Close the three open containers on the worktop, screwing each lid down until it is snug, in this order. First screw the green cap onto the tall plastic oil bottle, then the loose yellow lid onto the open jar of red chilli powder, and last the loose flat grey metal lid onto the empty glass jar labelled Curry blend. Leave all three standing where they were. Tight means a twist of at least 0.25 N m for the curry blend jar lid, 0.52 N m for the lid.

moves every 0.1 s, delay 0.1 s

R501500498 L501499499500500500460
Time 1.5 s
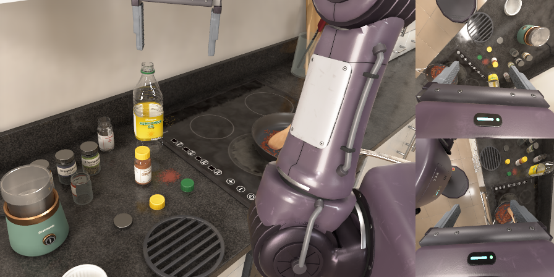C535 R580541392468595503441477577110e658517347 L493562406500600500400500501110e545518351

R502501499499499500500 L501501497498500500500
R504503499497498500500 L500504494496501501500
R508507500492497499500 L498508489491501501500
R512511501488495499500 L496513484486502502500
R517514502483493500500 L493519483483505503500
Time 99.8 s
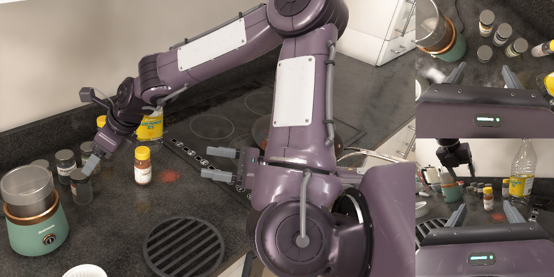C535 R510644436401501514514500599080e647620400 L449636421451586511522500598078e542534383

hold
hold
hold
hold
hold
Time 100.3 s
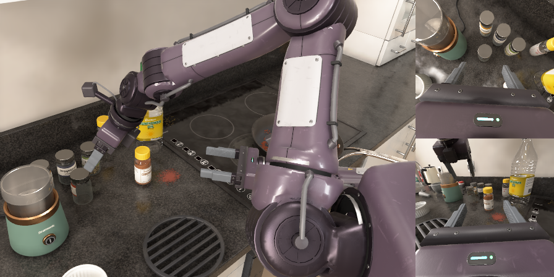C535 R510644436401502514514500599080e647620400 L449635421451586511521500598078e542534382

hold
hold
hold
hold
hold
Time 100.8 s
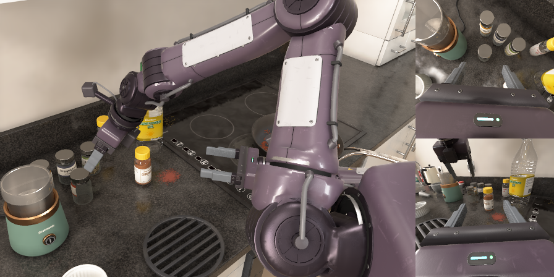C535 R510644436401501514514500599080e647620400 L449635421451586511521500598078e542534382

done
